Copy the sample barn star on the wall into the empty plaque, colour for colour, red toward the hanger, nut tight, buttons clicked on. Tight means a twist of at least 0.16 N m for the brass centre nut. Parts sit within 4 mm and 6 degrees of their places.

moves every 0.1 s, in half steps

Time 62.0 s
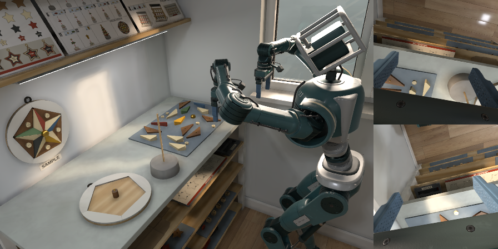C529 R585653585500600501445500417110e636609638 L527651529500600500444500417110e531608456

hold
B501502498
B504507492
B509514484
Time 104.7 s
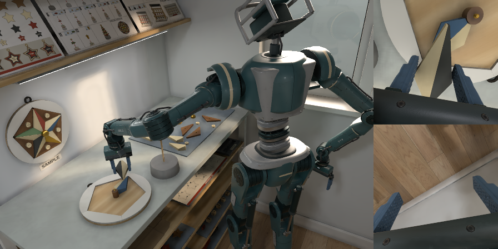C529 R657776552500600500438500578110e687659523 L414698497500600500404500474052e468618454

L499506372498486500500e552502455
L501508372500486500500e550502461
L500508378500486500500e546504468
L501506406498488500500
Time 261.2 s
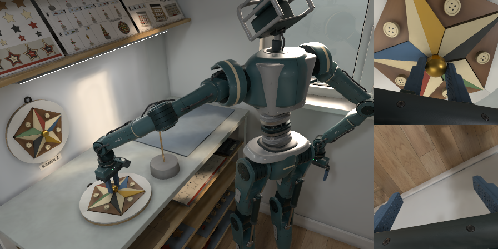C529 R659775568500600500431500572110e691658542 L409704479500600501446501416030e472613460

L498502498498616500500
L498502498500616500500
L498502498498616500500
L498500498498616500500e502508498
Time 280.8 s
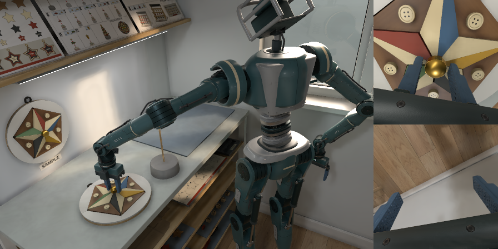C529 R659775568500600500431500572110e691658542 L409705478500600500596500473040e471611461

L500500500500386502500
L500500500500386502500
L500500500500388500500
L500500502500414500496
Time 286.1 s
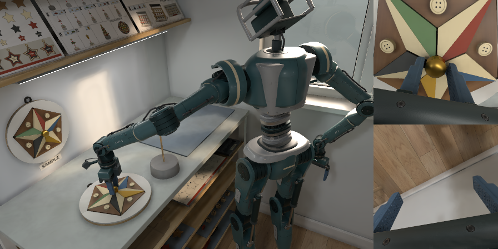C529 R659775568500600500431500572110e691658542 L409705478500600500512500599040e473617459

hold
L500500500498476500500
L500500500500430500500e500506500
L500500500500398502500
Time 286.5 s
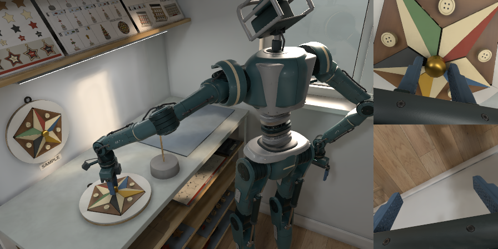C529 R659775568500600500431500572110e691658542 L409705479500600500489500599039e473617459

L500500498500386502500
L500500500502386502500
L500500500502386502500
L500500500500384500500
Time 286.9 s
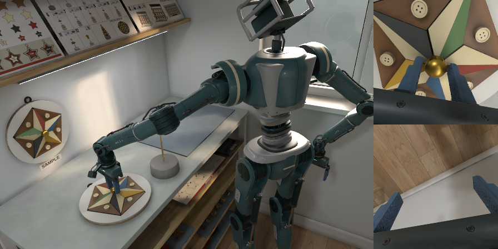C529 R659775568500600500431500572110e691658542 L409705478500600500418500557039e473616459

L500500502500384500500e498500504
L500500500500386502500
L500500500502386502500
L500500500502386500500
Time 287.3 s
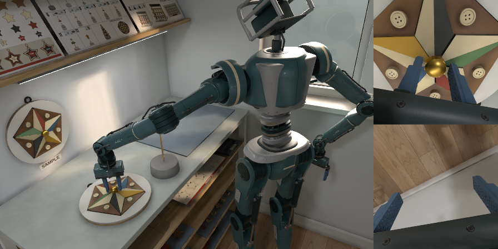C529 R659775568500600500431500572110e691658542 L409705478500600500403500475039e472615459

L500500500500386500500
L500500500500386502500e500498500
L500500500500386502500
L500500500502386502500
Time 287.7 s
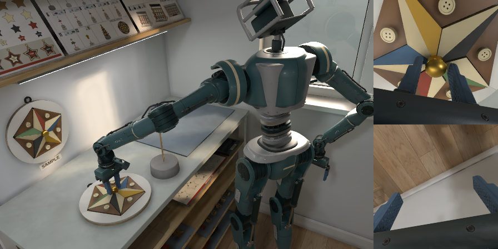C529 R659775568500600500431500572110e691658542 L409705478500600500456500410039e472614460

L500500500502386502500
L500500500502386500500
L500500500500386500500e496498504
L500500500500386502500
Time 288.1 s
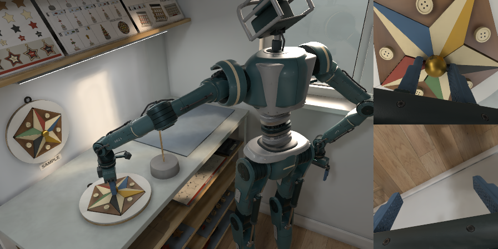C529 R659775568500600500431500572110e691658542 L409705478500600500539500408039e471613460

L502500500500386502500
L502500500500386502500
L500500500502386502500
L500500500502410500496
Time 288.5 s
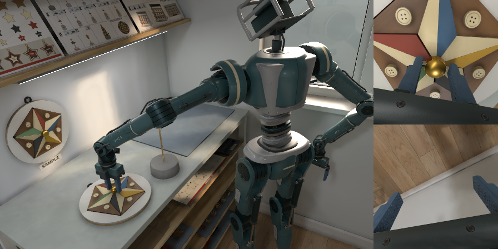C529 R659775568500600500431500572110e691658542 L409705478499600500595501468039e470611461

L500500500500456500500
L500500502500490500496
L500500500500500500500
L500500500500500500496
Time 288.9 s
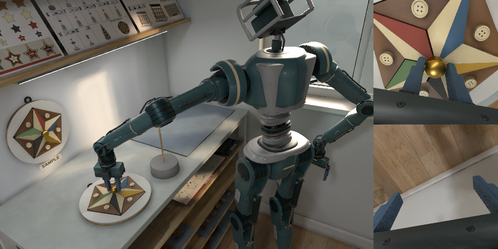C529 R659775568500600500431500572110e691658542 L409705478500600500599500488032e470610461

hold
L500500500500500500496
hold
L500500500500500500496
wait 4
L500502500
hold
hold
L500502500500548500500e504512496
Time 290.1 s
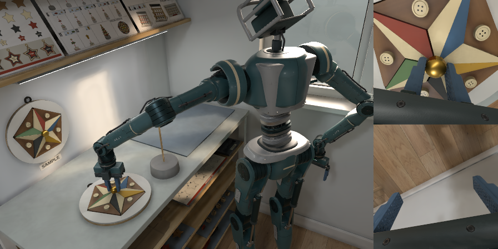C529 R659775568500600500431500572110e691658542 L409705478500600500599500484030e470610461

L500502500500596500500
L500502500500612498500
L500502500498612498500
L500502500498612498500
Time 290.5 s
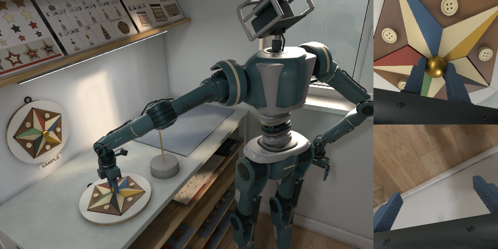C529 R659775568500600500431500572110e691658542 L409705478499600500555500416030e471612460

L500502500498614498500e502510498
L500502500500614498500
L498502500500614498500
L498502500498614498500
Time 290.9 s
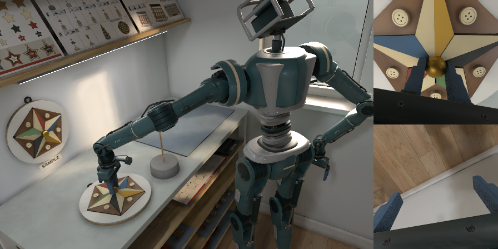C529 R659775568500600500431500572110e691658542 L409705478500600501473501404030e471614460

L498502500500614500500e504510498
L498502500500614500500
L498502500500612500500
L500502500498612498500
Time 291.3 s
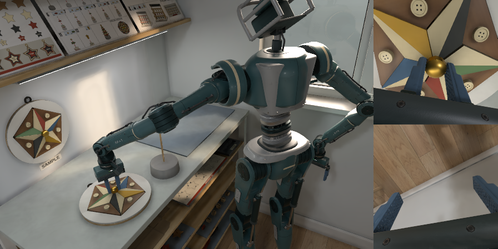C529 R659775568500600500431500572110e691658542 L409705478500600501410500456030e472615459

L500500500498614498500
L500500500500614498500e504510498
L500500500500604498500
L500500500500566500500
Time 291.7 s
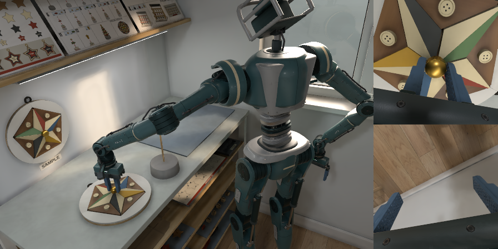C529 R659775568500600500431500572110e691658542 L409705478500600500405500531031e472616459

L500500500500526500500
hold
hold
L500500500500536500500
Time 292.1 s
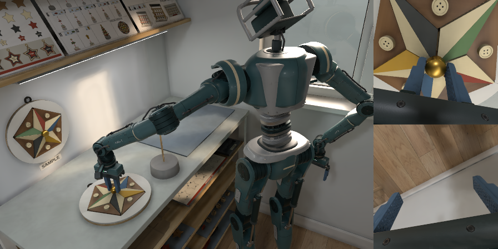C529 R659775568500600500431500572110e691658542 L409705478500600500407500536030e472616459

L500500500500572500500
L500500500498586500505
L500500500498586498500
L500500500500584498500e502508500
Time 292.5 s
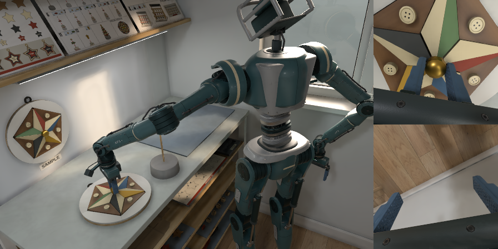C529 R659775568500600500431500572110e691658542 L409705478501600500448500585030e472616459

L500500500500578498500
L500500500500550500500
hold
hold
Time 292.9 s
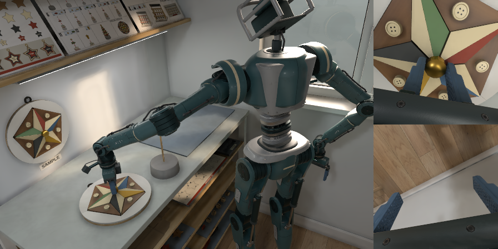C529 R659775568500600500431500572110e691658542 L409705478500600500474500597031e473617459

hold
L500500500500502500511
hold
hold
hold
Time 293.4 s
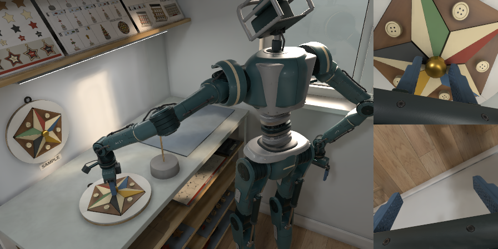C529 R659775568500600500431500572110e691658542 L409705478500600500475500597042e473617459

hold
hold
L500484500
L500466500
L506448500498496500500
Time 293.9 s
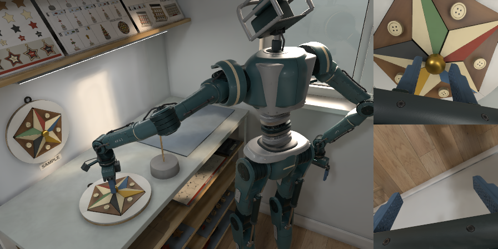C529 R659775568500600500431500572110e691658542 L409702478500600500475500597042e474616458

L516438503498490500500
L543442512500472500500
L573452518502452500500e556482455
L595458521502438500500e569484451
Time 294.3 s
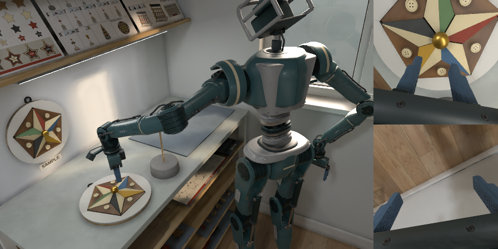C529 R659775568500600500431500572110e691658542 L418690481500600500456500590042e482611451

L607458526502432500500e572480456
L609460528500430498500e570478462
L605462525500432498500e570482468
L583470518502446498500
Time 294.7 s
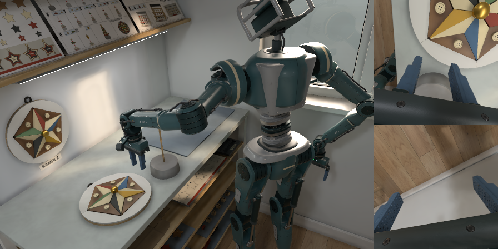C529 R659775568500600500431500572110e691658542 L440681486500600499418500558042e498607442

L555482513502464498500
L528492507500482498500
L510498505500494498500
hold
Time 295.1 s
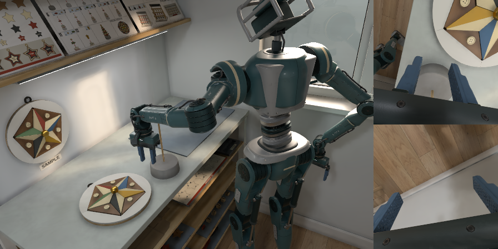C529 R659775568500600500431500572110e691658542 L448678488500600500410500543042e502605440

hold
hold
hold
hold
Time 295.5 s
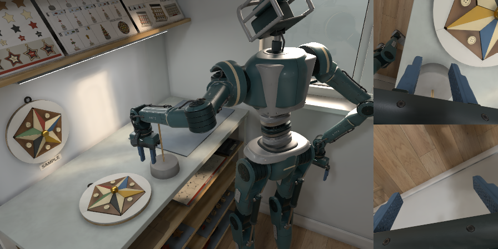C529 R659775568500600500431500572110e691658542 L448678488501600500410501543042e502606440

hold
hold
hold
hold
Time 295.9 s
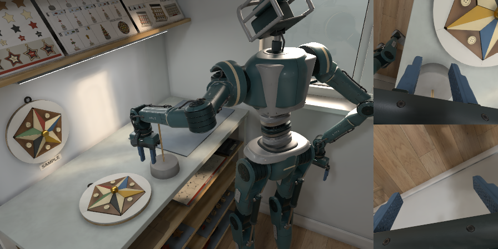C529 R659775568500600500431500572110e691658542 L448678488501600500410501543042e502606440

done
